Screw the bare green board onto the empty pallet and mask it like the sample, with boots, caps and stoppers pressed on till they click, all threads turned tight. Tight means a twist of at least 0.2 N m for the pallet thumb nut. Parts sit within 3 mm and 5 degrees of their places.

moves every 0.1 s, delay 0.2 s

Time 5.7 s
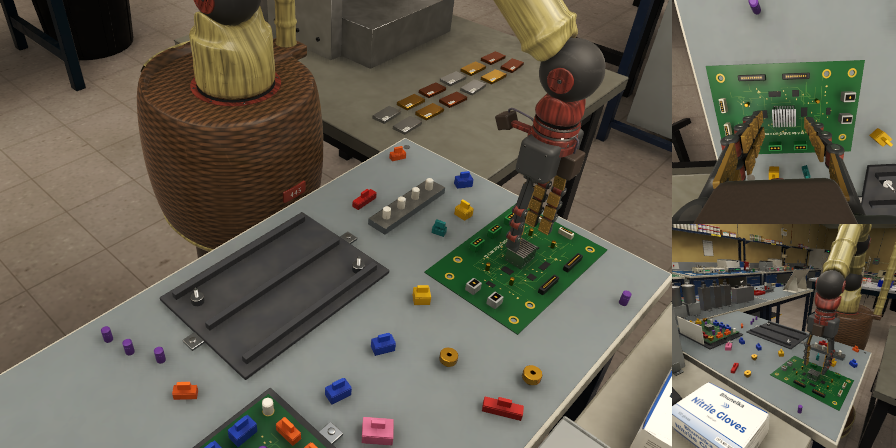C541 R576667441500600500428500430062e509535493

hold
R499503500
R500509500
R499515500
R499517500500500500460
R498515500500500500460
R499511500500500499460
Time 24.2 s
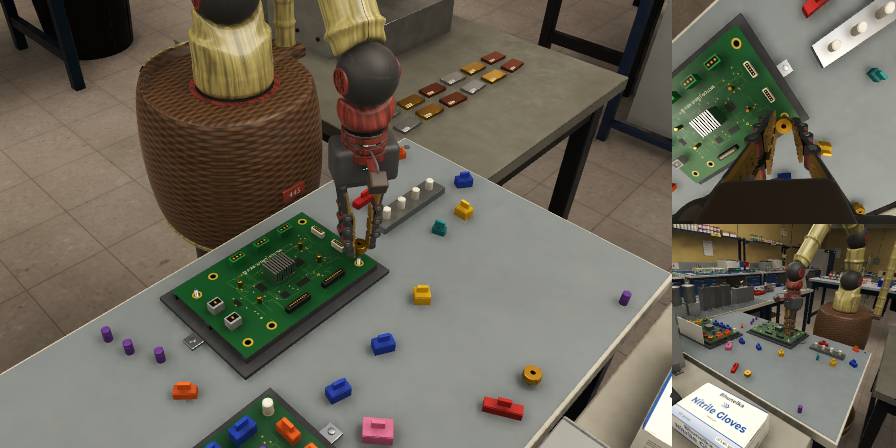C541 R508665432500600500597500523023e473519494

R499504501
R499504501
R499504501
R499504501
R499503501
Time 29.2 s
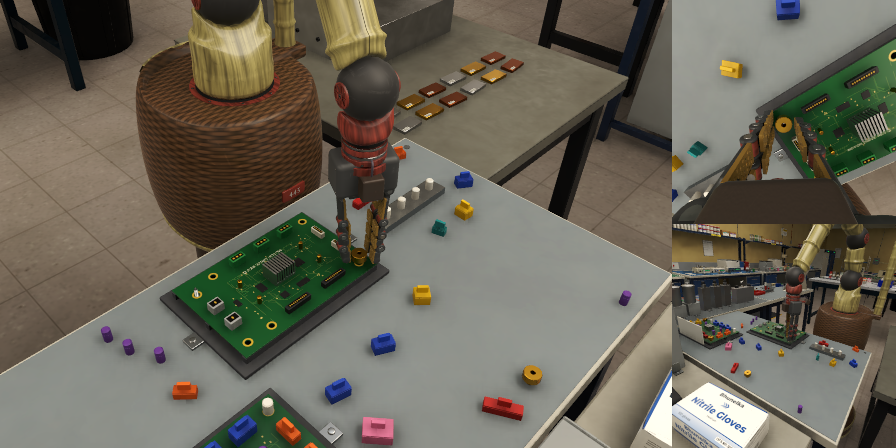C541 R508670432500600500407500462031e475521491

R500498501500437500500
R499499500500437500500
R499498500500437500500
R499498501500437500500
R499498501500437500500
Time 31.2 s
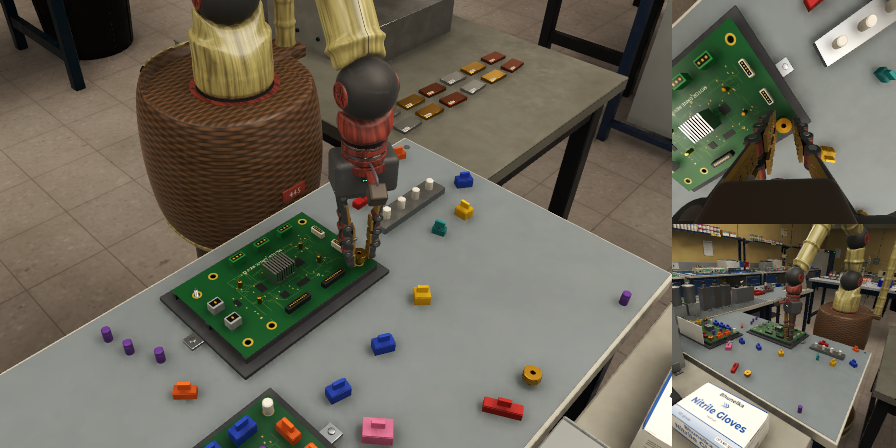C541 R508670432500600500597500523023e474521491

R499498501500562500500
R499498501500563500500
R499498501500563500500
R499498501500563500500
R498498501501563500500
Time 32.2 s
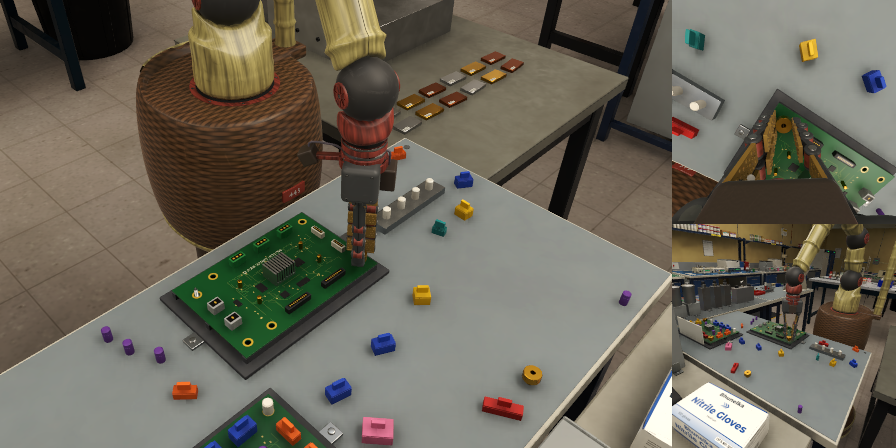C541 R508670432500600499473500404023e474521492

R499498502500563500500
R499498502500563500500
R499498502500564500500
R500498502501564500500
R500498502500563500500
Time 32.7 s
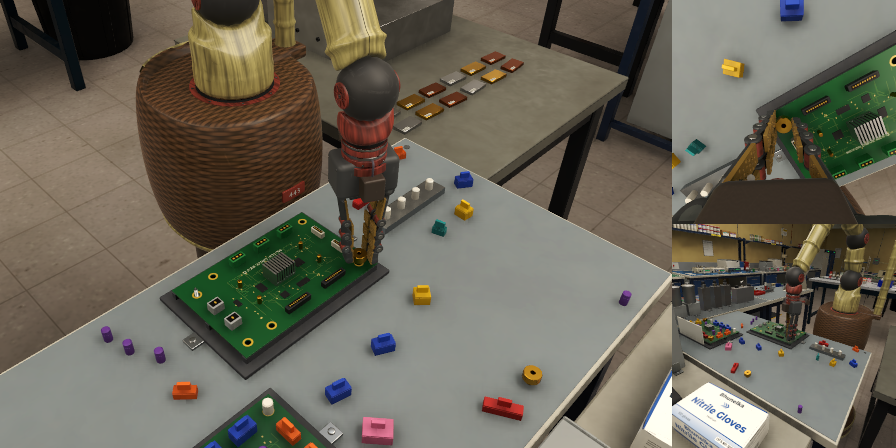C541 R508670432500600499402500480023e474521492

R500498502500563500500
R500498501500563500500
R500498501500563500500
R500498501500563500500
R500498501500563500500
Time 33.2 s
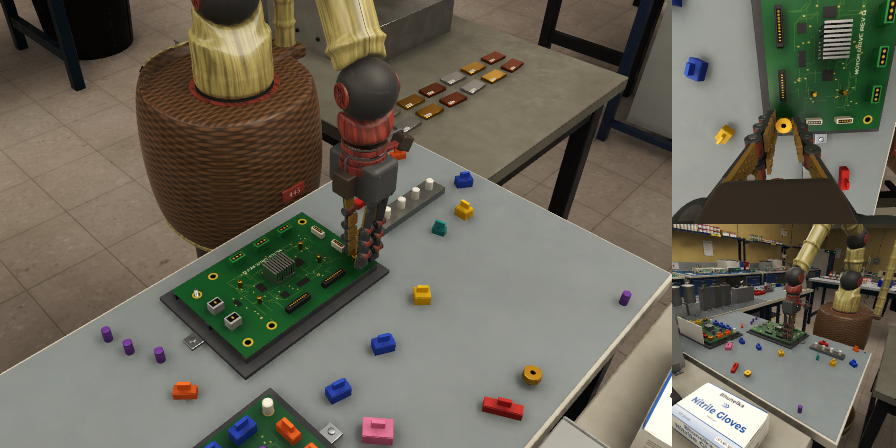C541 R508670432500600500430500571023e475521491

R500497501500563500510
R500497501500563500508
R500497501500555500500
R500497501500514500500
R499497501500469500500
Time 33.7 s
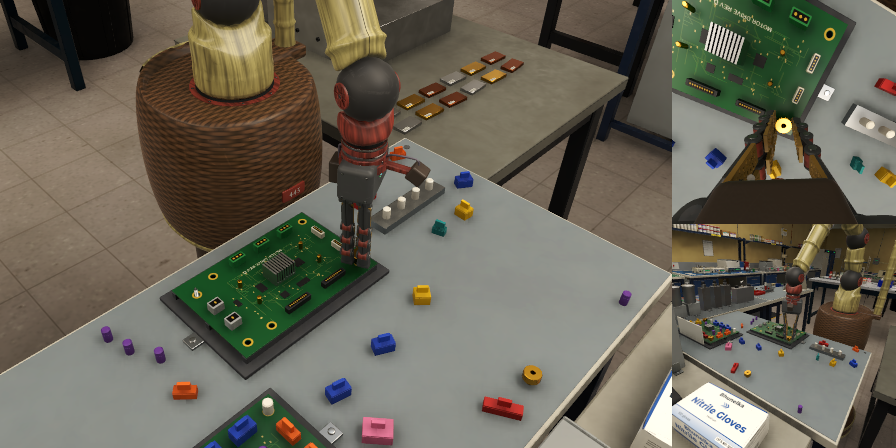C541 R508670432500600500542500591023e475521492

R499498501500443500500
R499499501500438500500
R500499500500437500500
R500499500500437500500
R499499501500437500500
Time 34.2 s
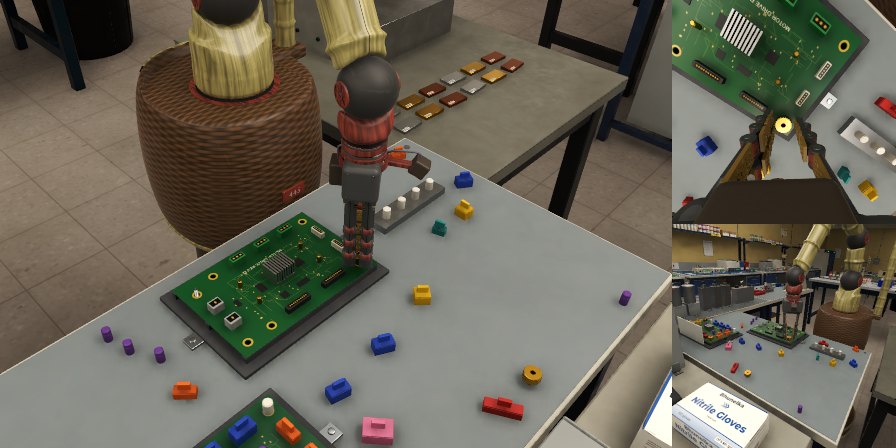C541 R508670432500600500503500600031e475521492

R499498501500437500500
R499498501500437500500
R499498501501437500500
R499499501501437500500
R499499500500437500500
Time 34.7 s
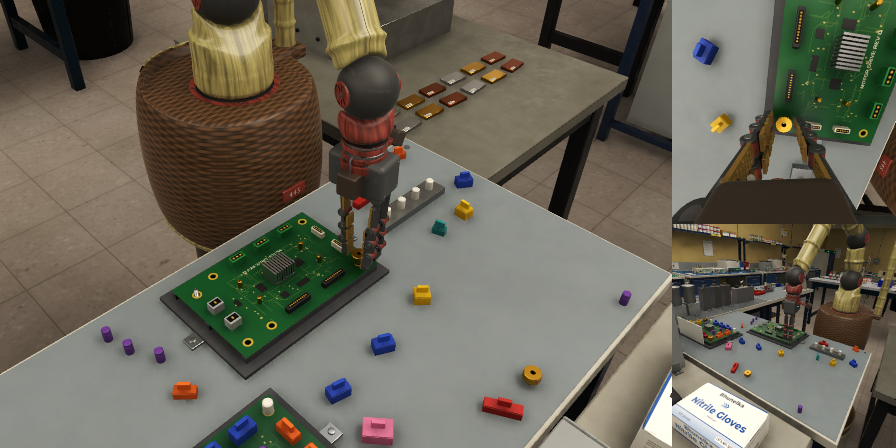C541 R508670432500600499412500547031e475521492

R500499500500437499500
R500498501500437499500
R499498501500437500500
R499498501500437500500
R499499501500437500500
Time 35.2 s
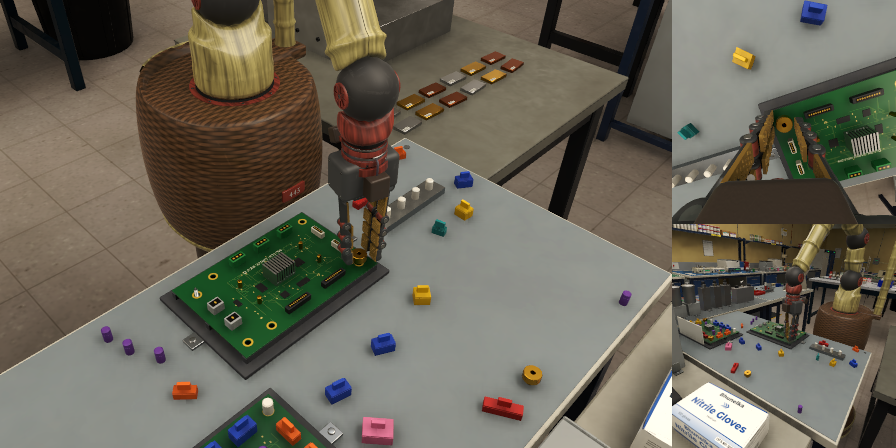C541 R508670432500600500418500443031e474521491

R500499500500437500500
R499499501500437500500
R500498501500437499500
R499498501500437499500
R499498500500437500500
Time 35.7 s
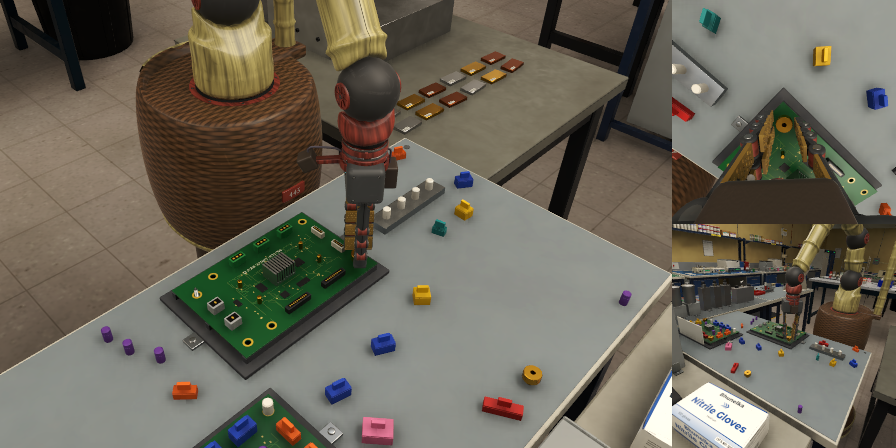C541 R508670432500600500514500401031e475521491

R499498501499437500500
R500498501500437499469
R500499501500437499500
R499499500500441500500
R499499501500461500500
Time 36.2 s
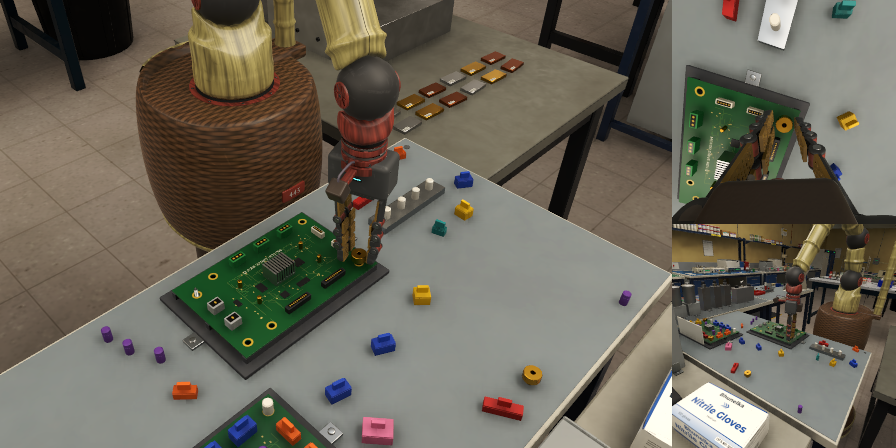C541 R508670432500600500595500467031e474521492

R500498501500484500500
hold
R499498501
hold
hold
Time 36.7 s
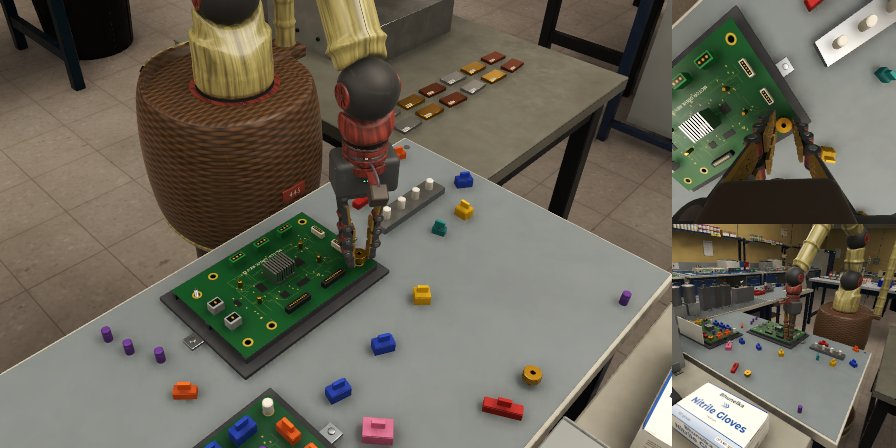C541 R508670432500600500597500523024e475521491

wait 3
R499497501
hold
hold
R498497501500524500500
R498497501500549500500
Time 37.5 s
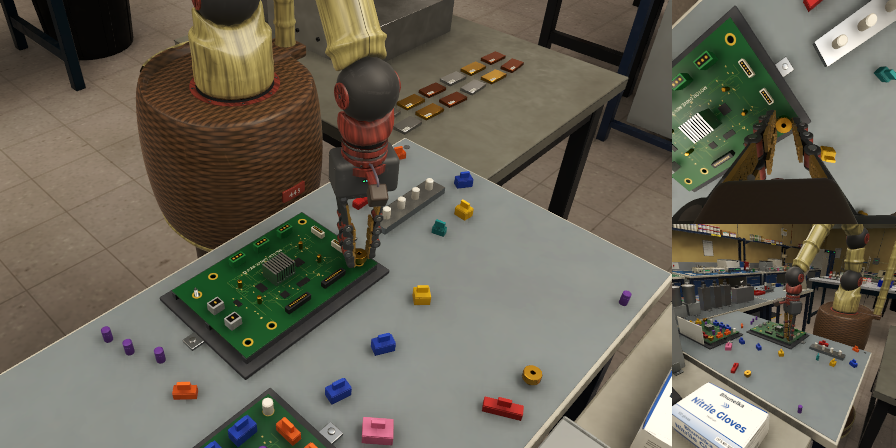C541 R508670432500600500597500523023e474521492

R498497501500562500500
R498497501500563500500
R498497501500564501500
R498497502500564501500
R498497502500563500500
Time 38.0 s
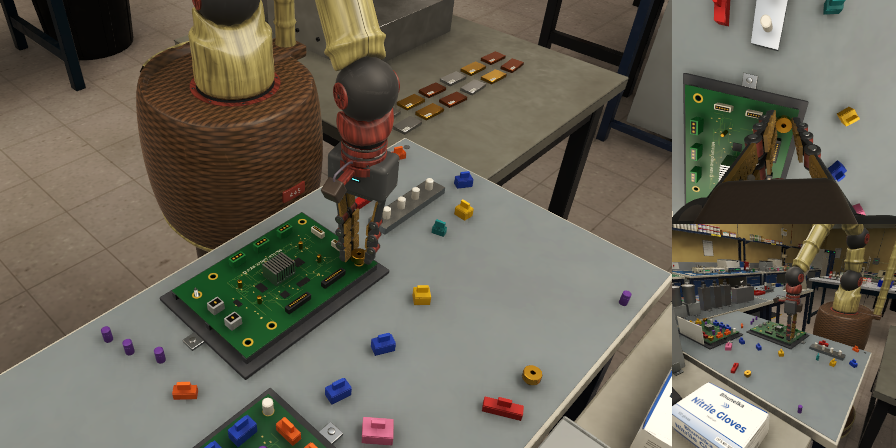C541 R508670432501600500581500441023e474521492

R498497502500563500500
R498497502500564500500
R498497502500564500500
R498497502501564500500
R498497502501563500500
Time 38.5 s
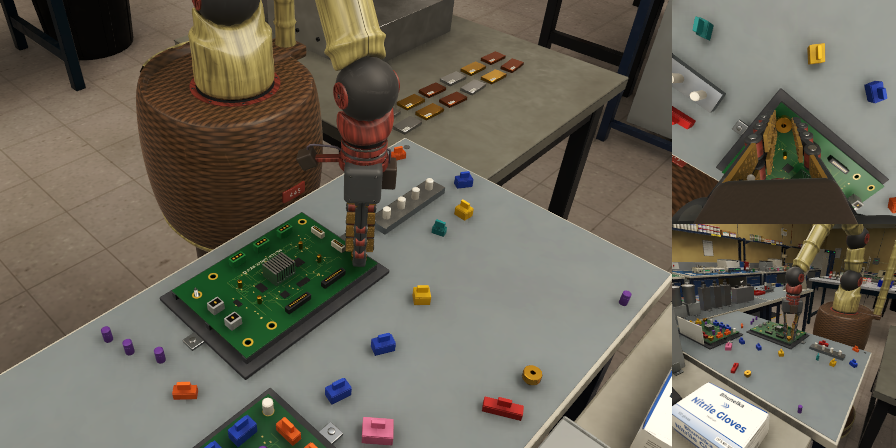C541 R508670432500600499484500401023e474521492

R499497502501563500500
R499497502501564500500
R499497502501564500500
R499497502501564500500
R499497502501564500500
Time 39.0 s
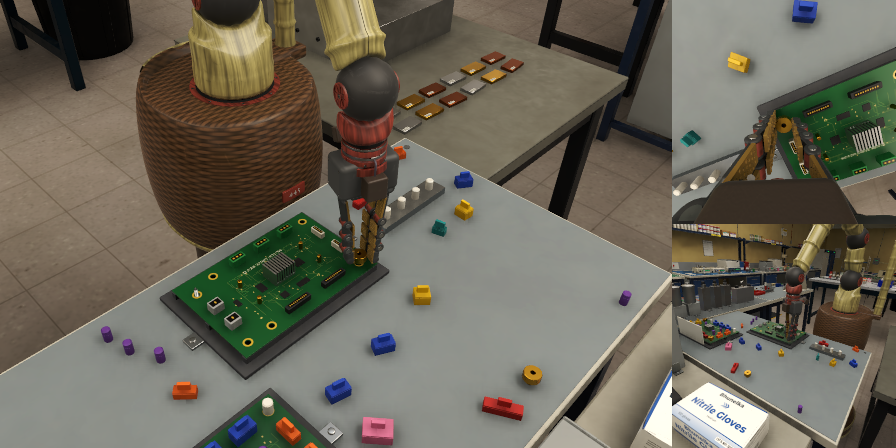C541 R508670432500600499409500459023e474521492

R499497502500564500500
R499497502500563500500
R499496502500563500500
R499496502500564500500
R499496502500564500500
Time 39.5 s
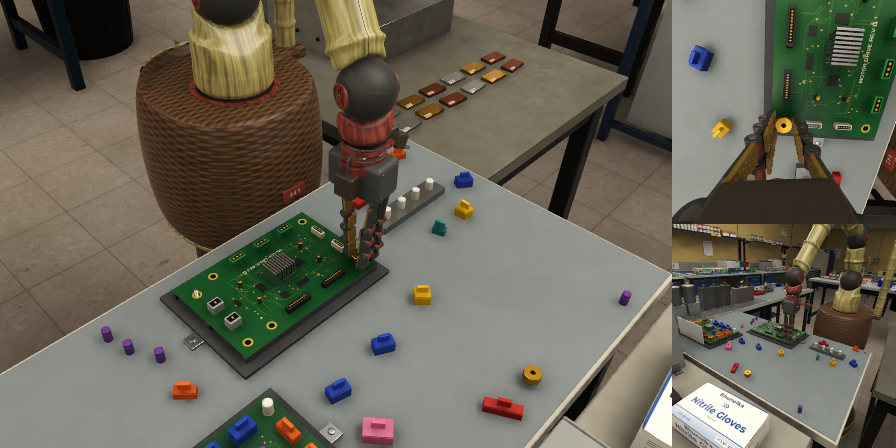C541 R508670432500600500429500571023e474521492

R499496502500564500500
R499496501500563500510
R499496501500563500508
R499496501500556500500
R499496501500515500500
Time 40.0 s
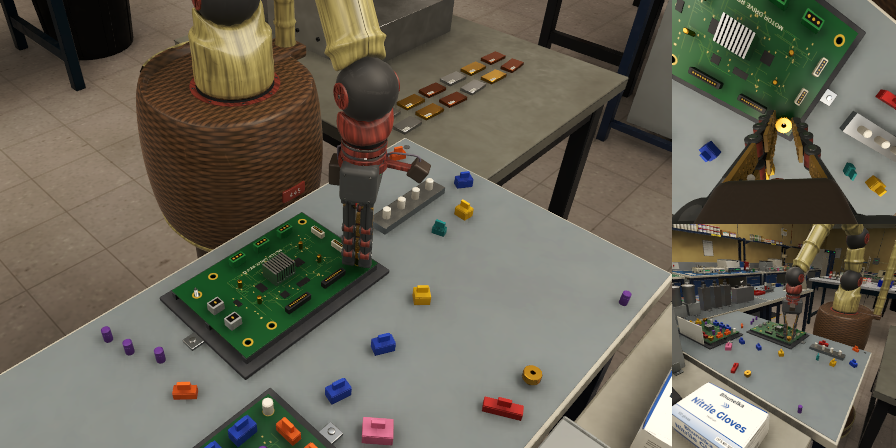C541 R508670432500600500531500595023e474521492

R499496501500470500500
R499497501500443500500
R500499501500437500500
R500500500500437500500
R500499500500437500500
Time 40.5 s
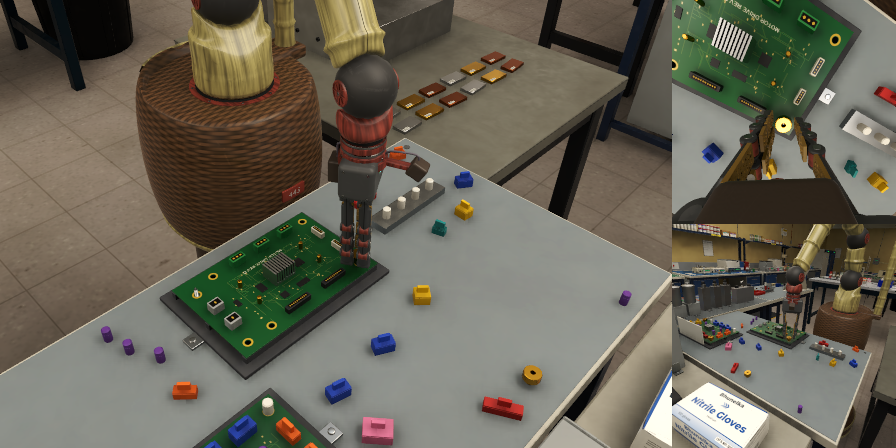C541 R508670432500600500513500599031e474521492

R499498501500437500500
R499498501500437500500
R499498501500437500500
R499499501500437500500
R499499501500437500500
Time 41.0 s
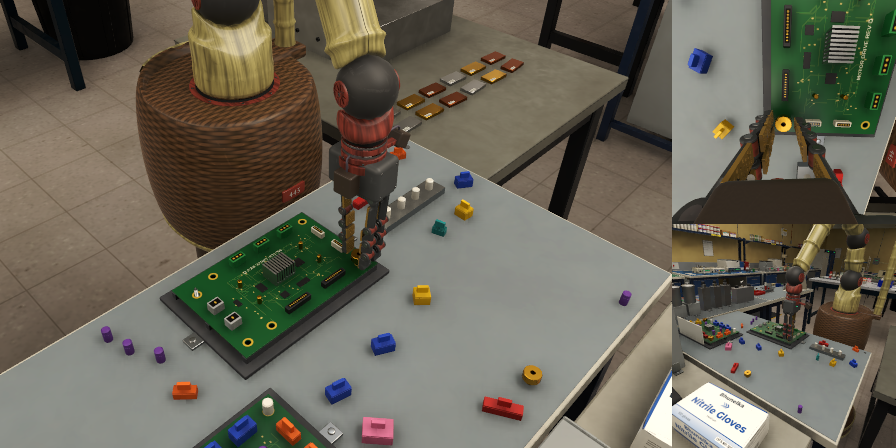C541 R508670432500600500418500557031e474521492

R499499501500437500500
R500498501500437500500
R500498501500437500500
R499498501500437500500
R499499500500437500500
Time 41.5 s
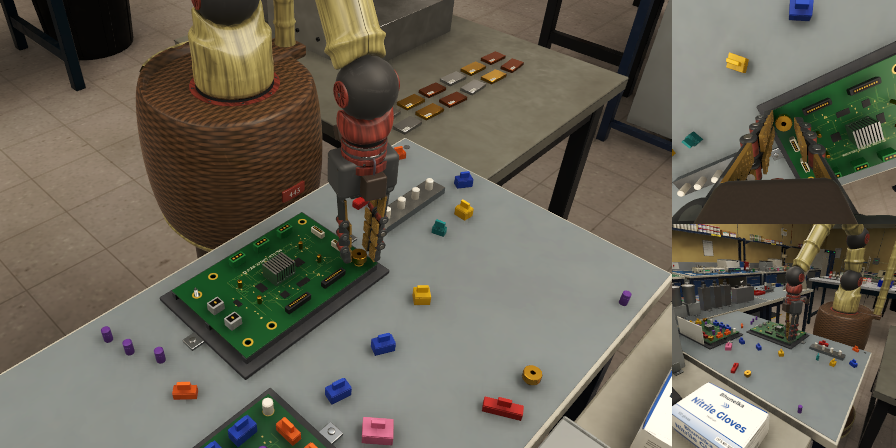C541 R508670432500600500412500452031e474521492

R499499500500437500500
R500498501500437500500
R500498501500437500500
R499498501500437500500
R499499501500437500500
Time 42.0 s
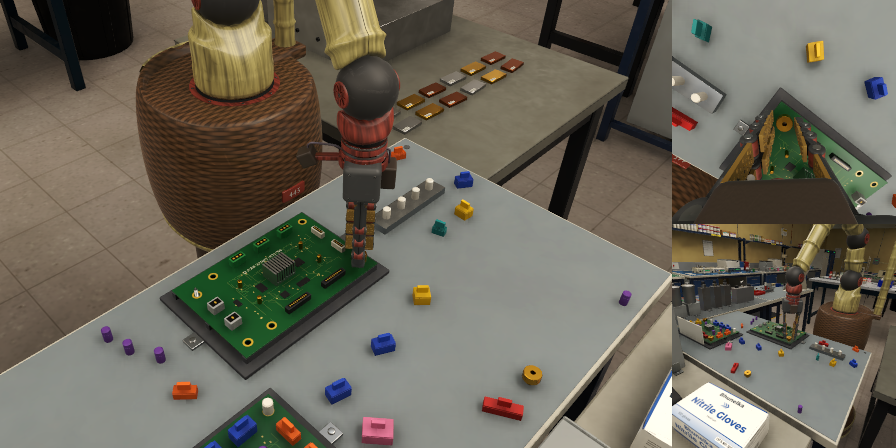C541 R508670432500600500503500400031e474521492

R499498501500437500500
R500498501500437499500
R500498500500437499469
R499499500500437500500
R499499501500441500500
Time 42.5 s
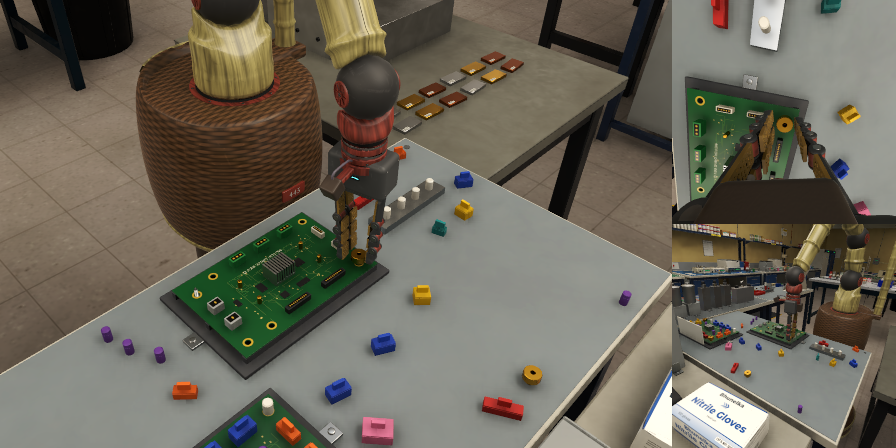C541 R508670432500600500590500457031e474521492

R499499501500462500500
R499498501500484500500
hold
hold
hold
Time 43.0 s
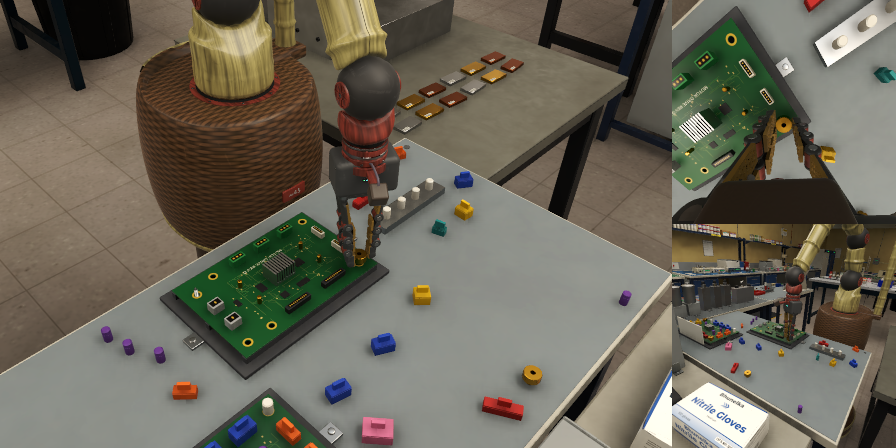C541 R508670432500600500597500524024e474521492

hold
R499498501500525500500
R499498501500550500500
R499498501500563500500
R498498501500563500500
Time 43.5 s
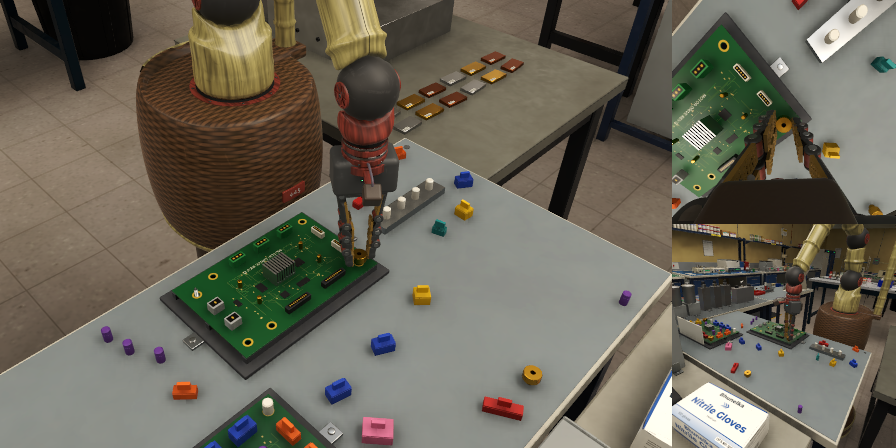C541 R508670432500600500600500503023e474521492

R498498501500564500500
R498498501500564500500
R498498501500564501500
R498498502500564501500
R498498502500564500500
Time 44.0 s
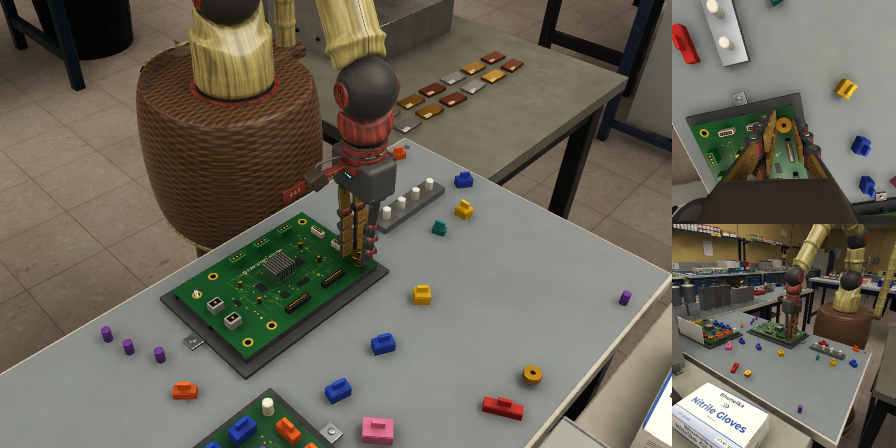C541 R508670432500600500548500412023e474521492

R498498502500563500500
R498498502500563500500
R498498502500564501500
R498498502501564500500
R498498502501564500500
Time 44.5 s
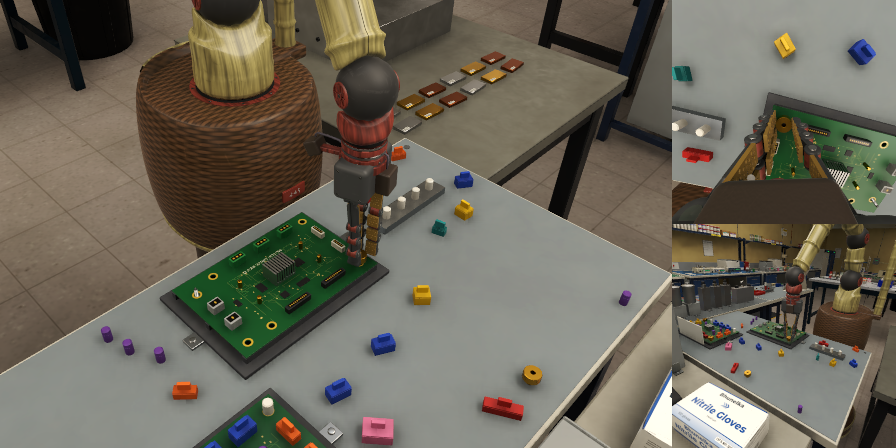C541 R508670432500600499444500417023e474521492

R499498502500564500500
R499498502501564500500
R499498502501564500500
R499497502501563500500
R499497502500563500500
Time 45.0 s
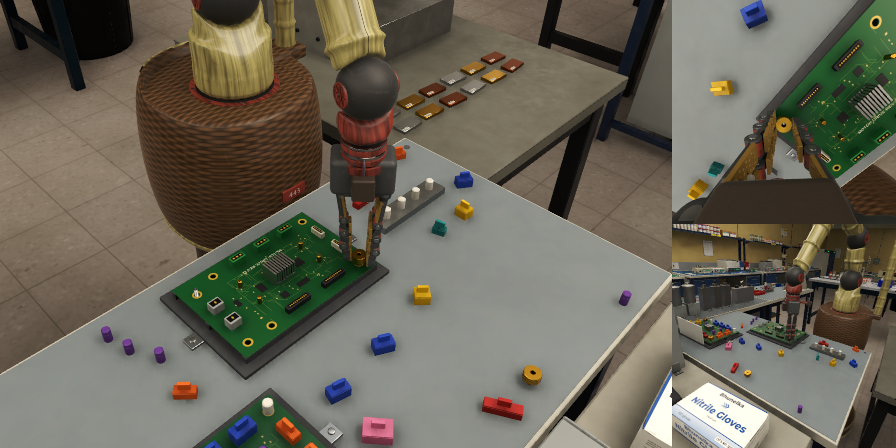C541 R508670432500600500401500513023e474521492

R499497502500564500500
R499497502500564500500
R500497502500563500500
R500497502500563500500
R500497502500563500510
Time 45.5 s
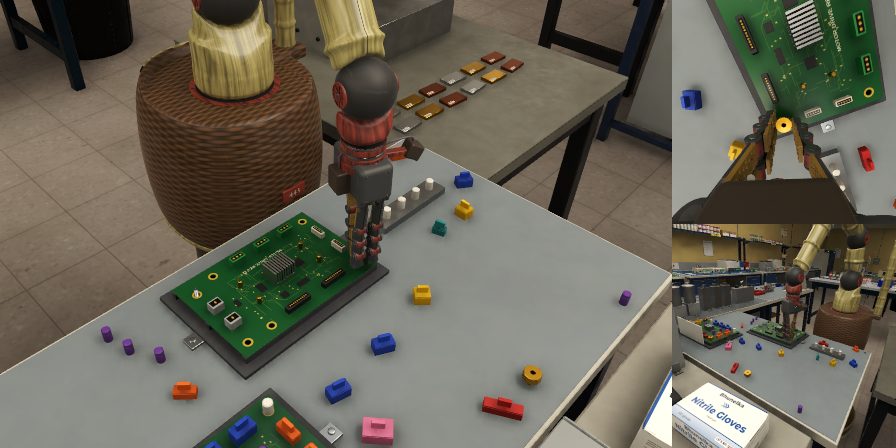C541 R508670432500600500467500594023e474521492

R499497501500563500508
R499497501501555500500
R499497501500516500500
R500498501500472500500
R500499501500446500500
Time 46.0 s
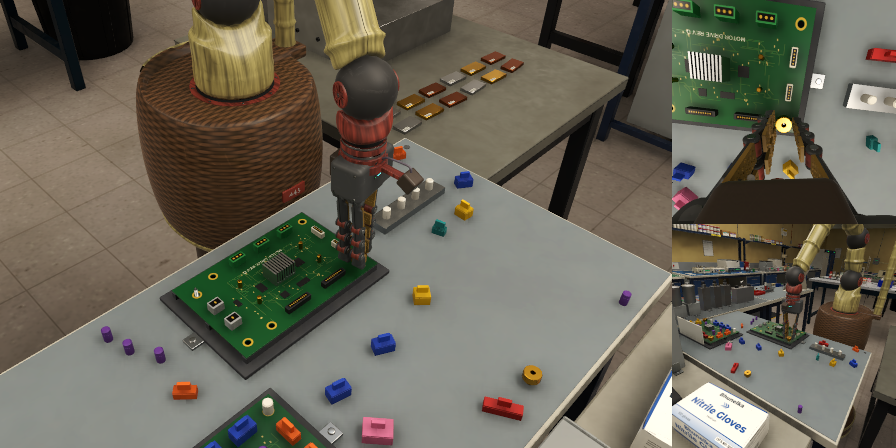C541 R508670432500600500562500578028e474521492

R500499500500440500500
R499499500500439500500
R499498501500440500500
R499498501500440500500
R499498501500440500500
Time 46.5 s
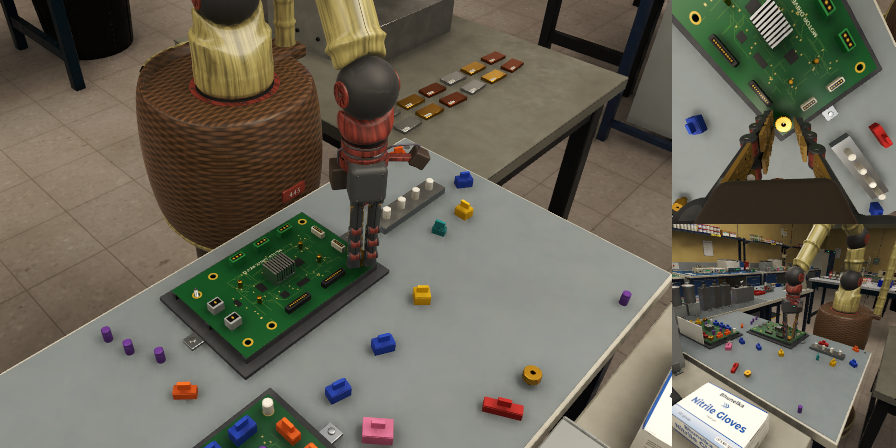C541 R508670432500600500475500597031e474521492

R499499501500440500500
R500499501500440500500
R500499500500440499500
R499498500500440500500
R499498501500441500500
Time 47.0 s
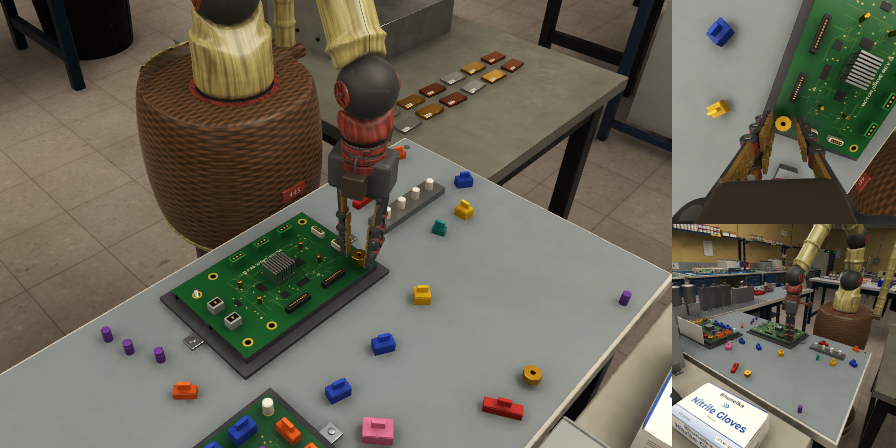C541 R508670432500600500404500526031e474521492

R499498501500440500500
R499499501500440500500
R499499501500440500500
R500499501500440500500
R500498501500440500500
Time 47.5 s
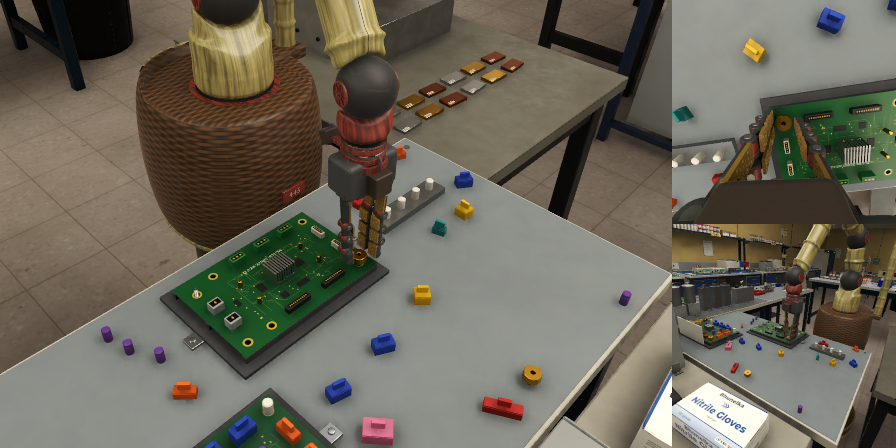C541 R508670432500600500429500430031e474521492

R500498500500440500500
R499498501500441500500
R499499501500441500500
R499499501500440500469
R500498500500440500500
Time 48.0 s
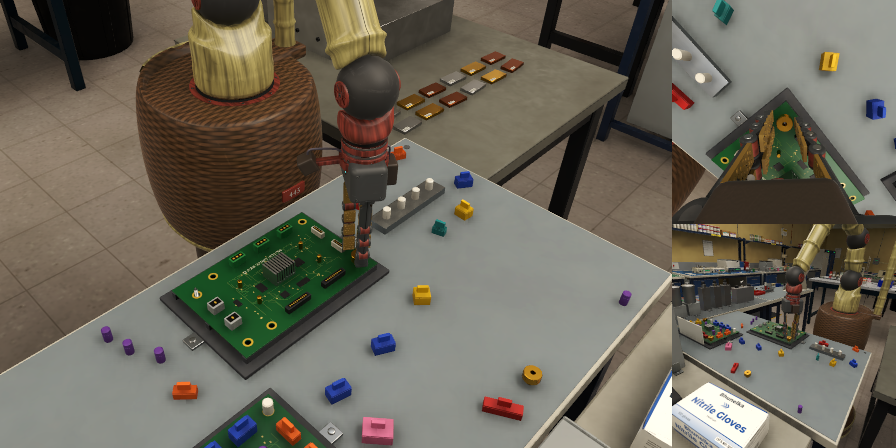C541 R508670432500600500525500403031e474521492

R500498500500444499500
R499498501500463499500
hold
Re505499493
hold
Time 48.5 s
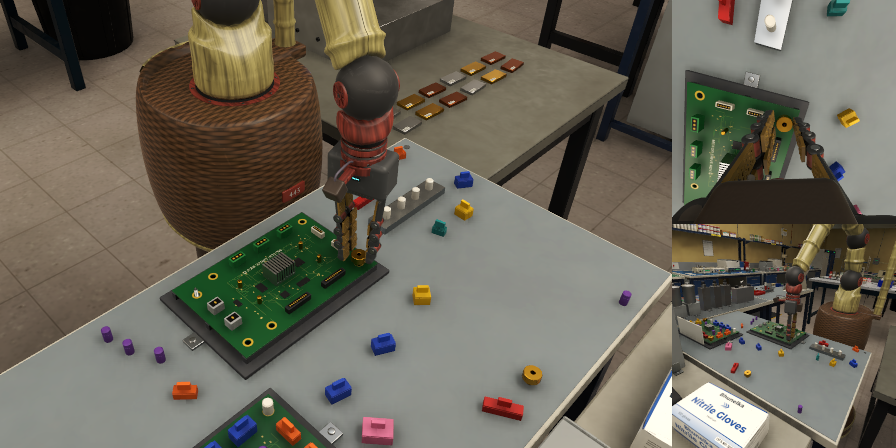C541 R508670432500600500589500455026e474521492

hold
hold
hold
R499499502500523501500
R499499502500546501500
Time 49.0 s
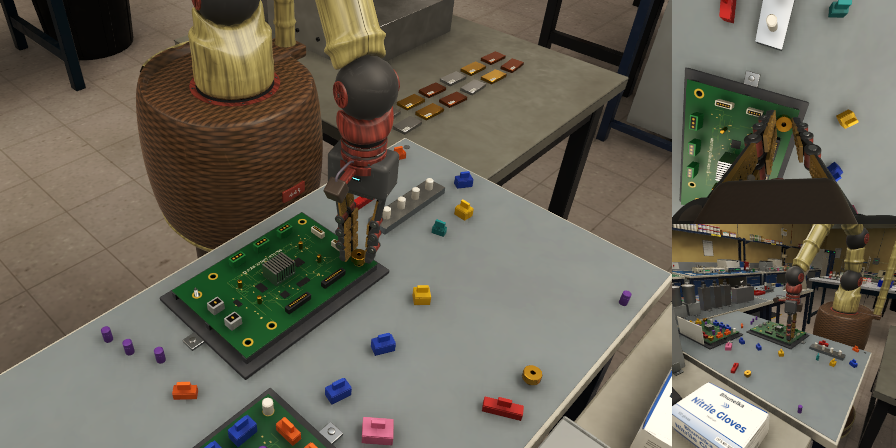C541 R508670432501600500589499455023e474521492

R498499502500559500500
R498499501501561500500
R498499502501561500500
R498498502501561500500
R499498502501560500500
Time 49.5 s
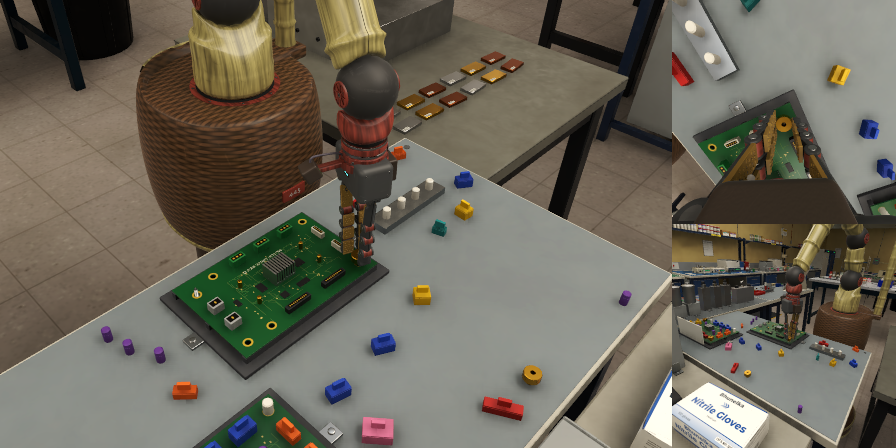C541 R508670432500600500528499404023e474521492

R499498502501561500500
R499498502501561500500
R499498502501561500500
R499498502501560500500
R499498502501560500500
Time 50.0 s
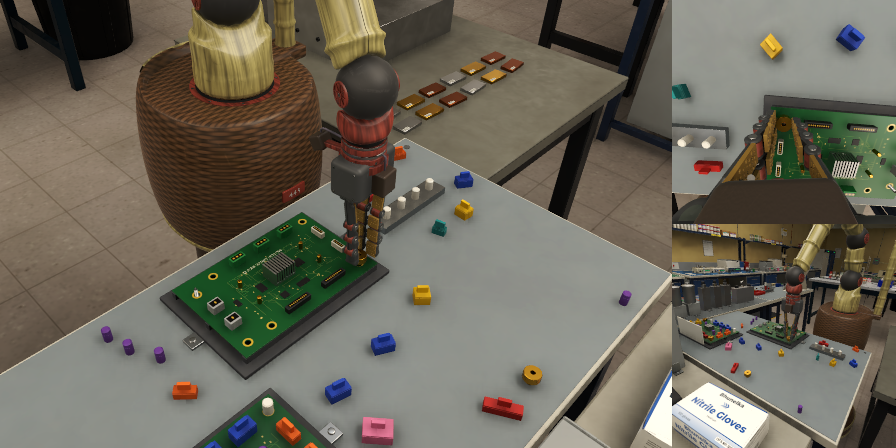C541 R508670432500600499431500428023e474521492

R499498502501561500500
R499498502501561500500
R499498502500561500500
R499498502500561500500
R499498502500560500500
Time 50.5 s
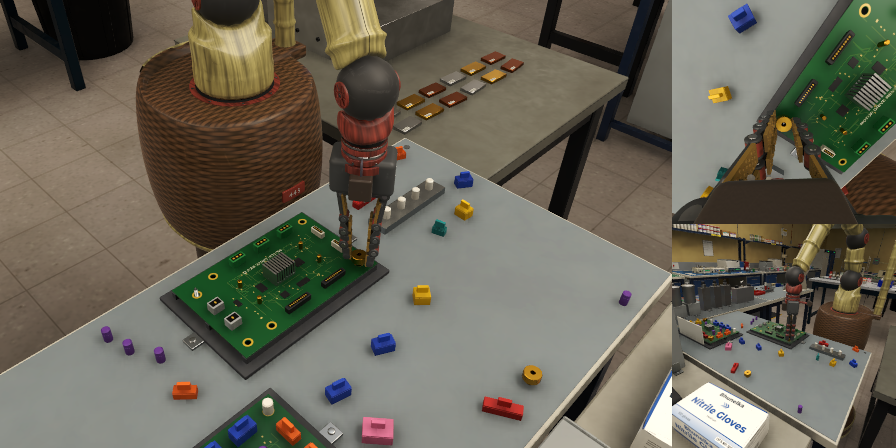C541 R508670432500600500403500523023e475521492

R499498502500560500500
R499498501500561500500
R499499500500479500500
hold
hold
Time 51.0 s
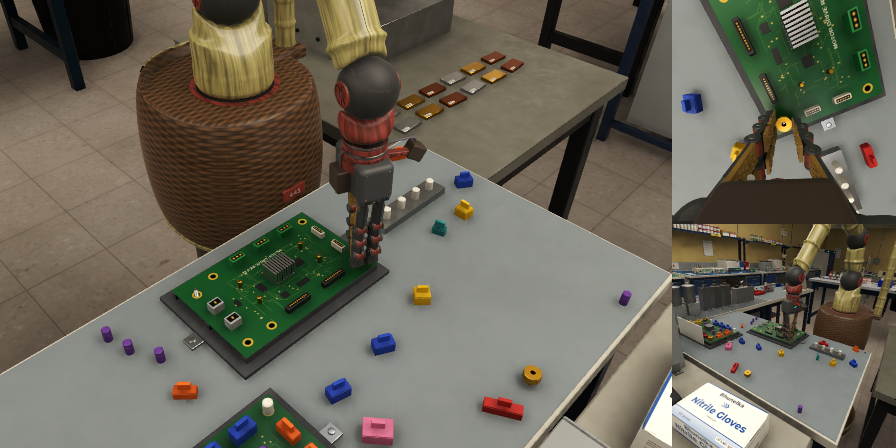C541 R508670432500600500467500594023e475521492

hold
hold
R500499501500506500500
R500499501500512500500
R500499501500514500500
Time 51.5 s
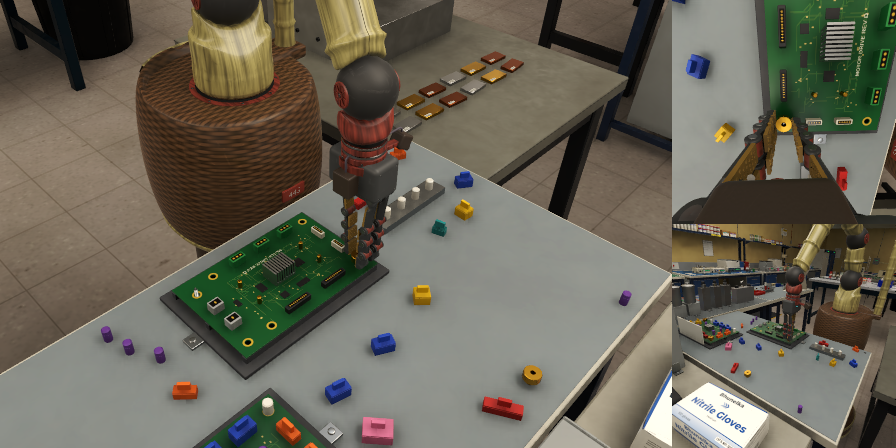C541 R508670432500600500429500570023e475521491

R500499501500514500500
R500499501500515500500
R500499501500514500500
R499499501500509500500
hold
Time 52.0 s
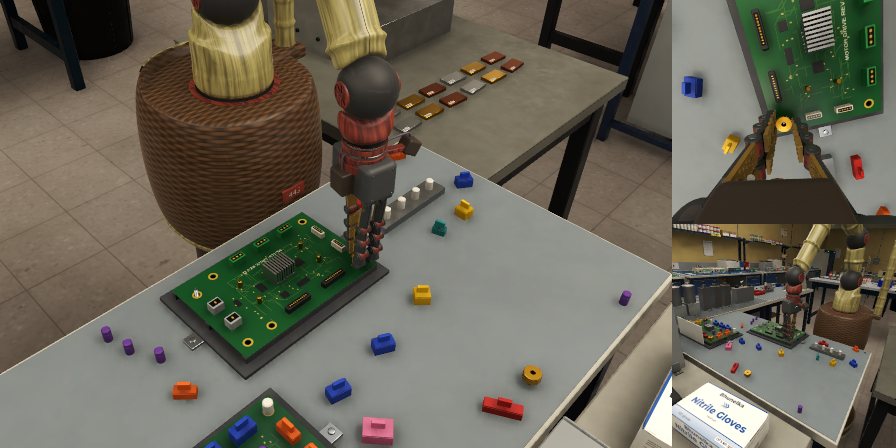C541 R508670432500600500447500585023e475521491

hold
R499499501500501500510
hold
hold
hold
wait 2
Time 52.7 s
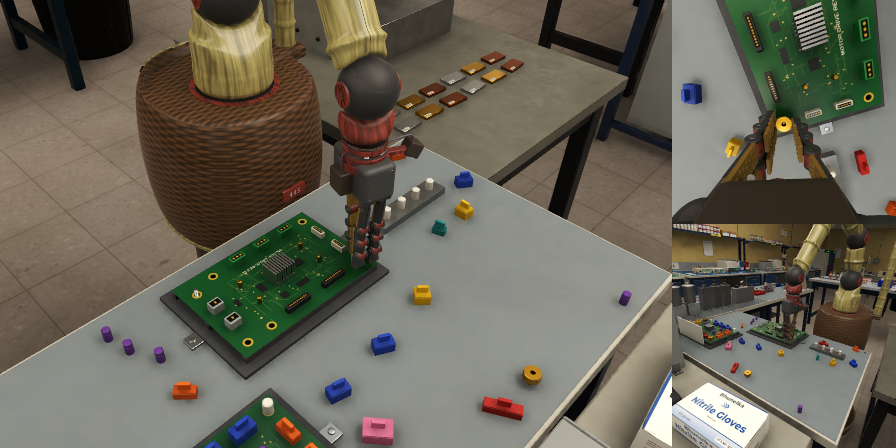C541 R508670432500600500451500587023e475521491

R500497501
R500491500
R502484499500500500508
R509477492500495499500
R518473484500487499500
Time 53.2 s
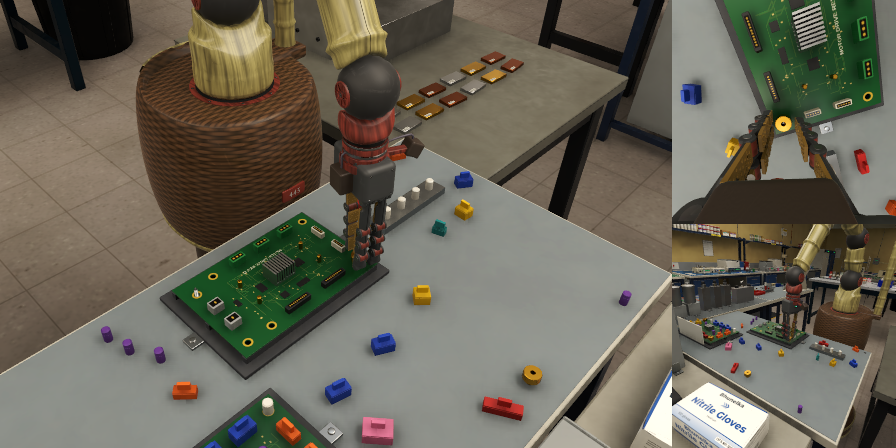C541 R508669432500600500452500588033e475521492

R530477472500478500500
R539485464500470500500
R546493458500466500500
R547496457500464500500
R546498458499464500500
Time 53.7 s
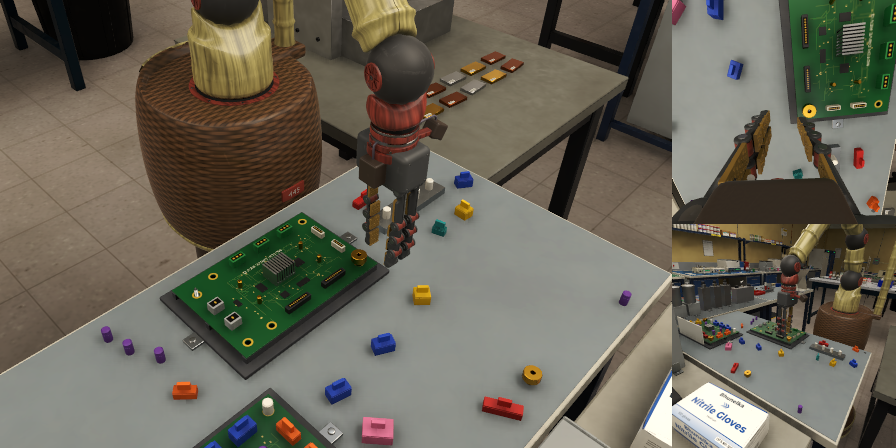C541 R517659424500600500434500575041e478521489

R546498459499463499500
R546498458499463499500
R546499457499463499500
R546502458499464499500
R544506460500465499500
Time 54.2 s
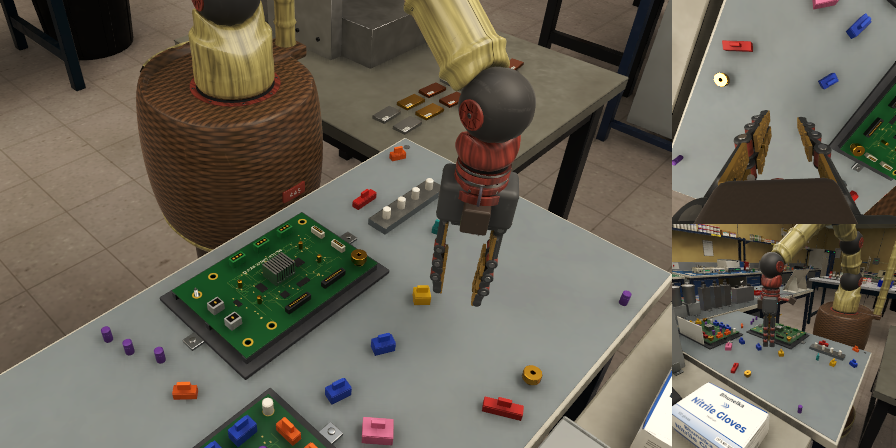C541 R544658400499600500401499515041e492536475

R536513467500471499500
R527519475499479499500
R515519486498489498500
R507514494
R500506499499499499500
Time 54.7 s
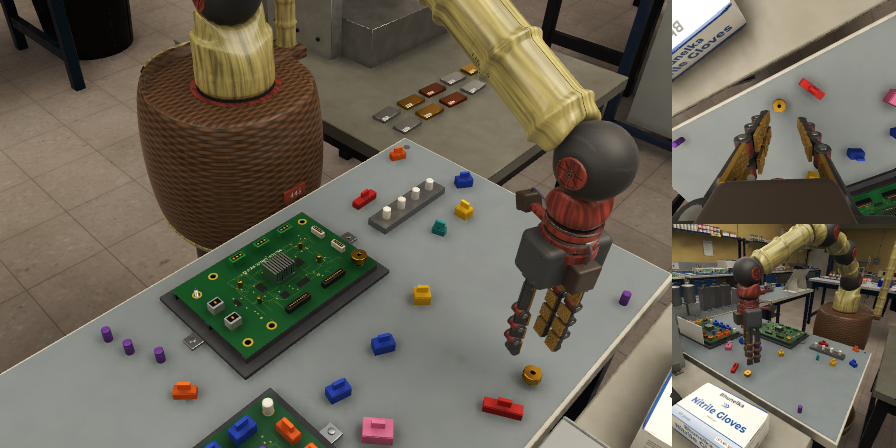C541 R564664381499600501408499462041e505559461

hold
R499500501
hold
hold
hold
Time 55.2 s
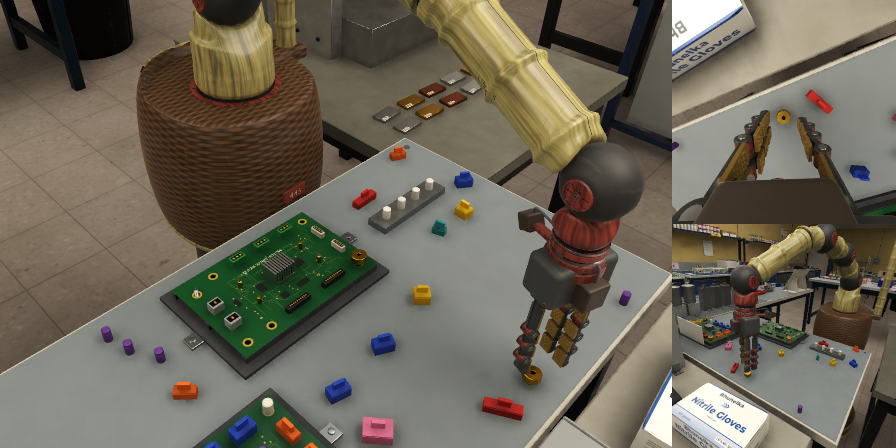C541 R566668380500600500409500458041e507562460

R499506501
R499514501500501500466
R499520501
R499516501500500500460
R499509501
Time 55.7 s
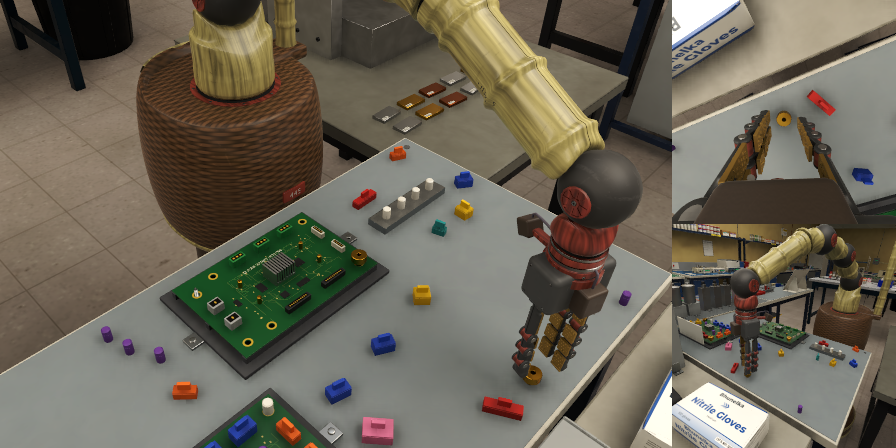C541 R566671380500600500409500458041e507564459

hold
R499497501499500499500
hold
hold
hold
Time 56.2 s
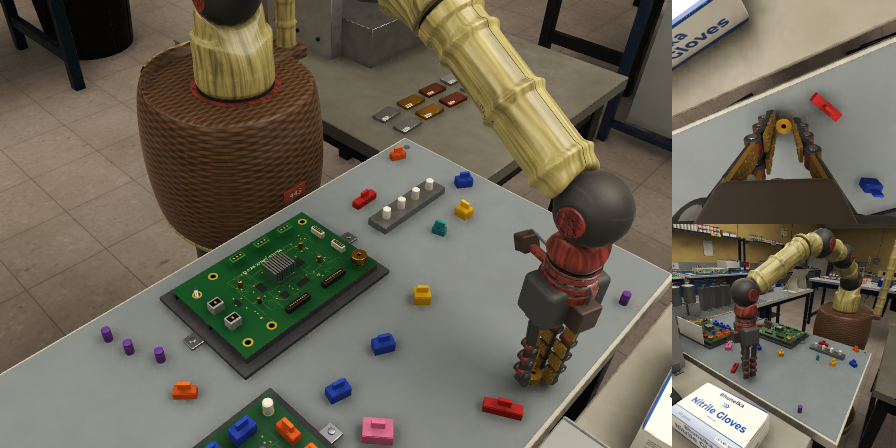C541 R566676380500600500409500458024e508567459

hold
R499497501
R499490501
R498481502
R492468503500497500500
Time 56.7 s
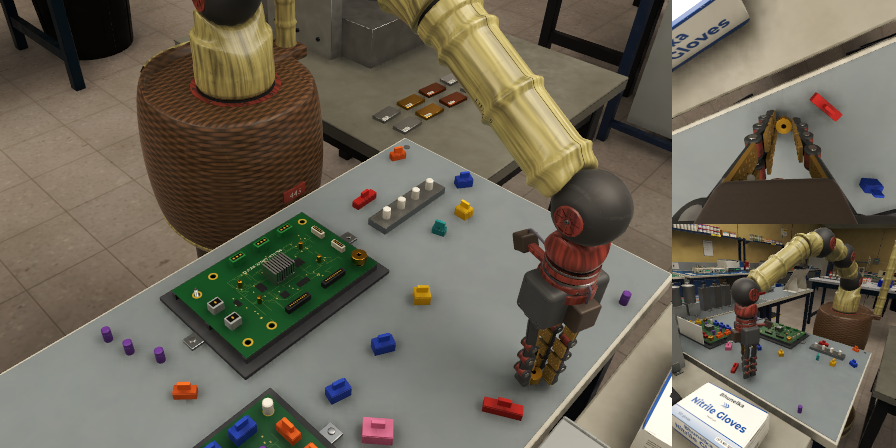C541 R566676380500600500409500458023e508566459

R484459506500492500500
R469460510500484500500
R455469515501476500500
R442482517501468501500
R436491518501463501500
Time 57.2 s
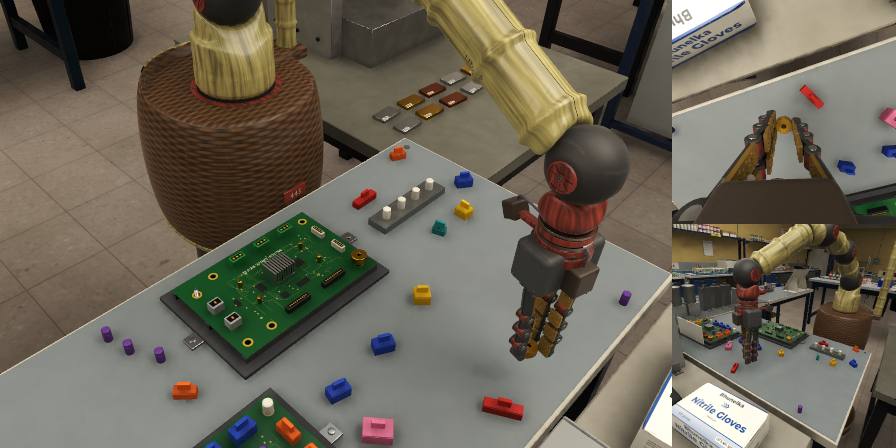C541 R560662381500600499414500448023e502554463

R433498520500460501500
R433499521500460501500
R432498521500460501500
R433498521501460501500
R433499521501460501500
